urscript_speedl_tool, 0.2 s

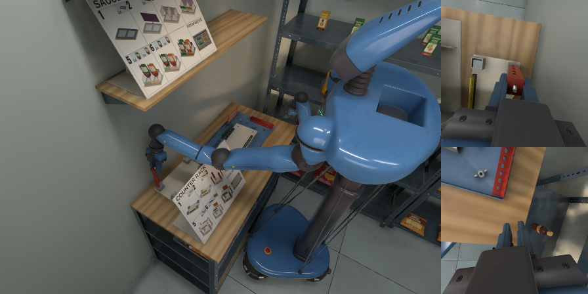R 451 1027 1269, -13 90 41, 8 -40 91, 13. L -302 990 772, -14 97 -21, -83 0 56, 28. Base. Camera 1984, 2 73 69, 100 -2 0

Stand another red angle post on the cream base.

speedl(in_tool([0.000, 0.000, 0.000, 0.00, 0.00, 0.00]), a=5) # right
rq_move(219) # right
speedl(in_tool([0.002, 0.001, -0.007, 0.00, 0.00, 0.00]), a=5) # left
rq_move(142) # left
set_base([0.000, 0.000, 0.00])
